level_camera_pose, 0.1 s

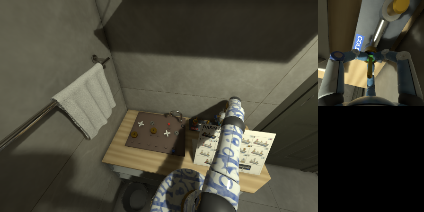R 512 771 552, -3 100 -3, 33 4 94, 16, tips 0 -16 132, 13 7 132, -14 8 132. Base. Camera 834, 0 71 71, 100 0 0
R628693388497600497533504594016t500500500i500500500m500500500 B500500500

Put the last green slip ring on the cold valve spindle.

R628693388497600497533504594013t500501500i499500500m501500500
